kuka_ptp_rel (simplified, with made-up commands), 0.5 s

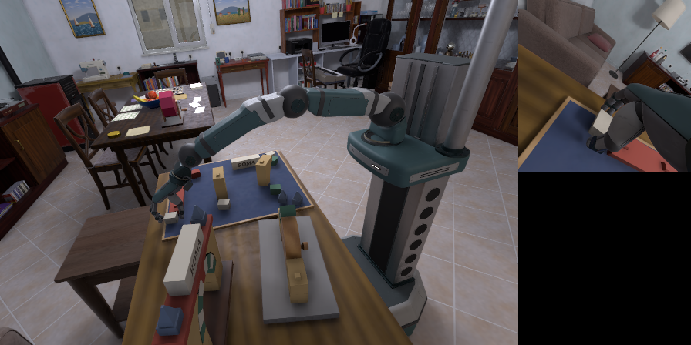R joints 4 70 45 28 9, 845 -34 34, 1 10 -100, 98 -20 -1, 56, tips 15 11 124, 21 82 126, 4 82 125. Torso joints 636. Base. Camera 686 688 589, -19 -83 -53, -96 28 -9

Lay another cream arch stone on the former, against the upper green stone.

PTP_REL {A1 -0.01, A2 0.19, A3 -0.20, A4 0.03, A5 0.01}
GRIP(46.2)
SET_thumb({thumb_x -0.3, thumb_y 5.6, thumb_z 0.0})
SET_index({index_x 0.0, index_y -5.0, index_z 0.0})
SET_middle({middle_x 0.0, middle_y -5.1, middle_z 0.0})
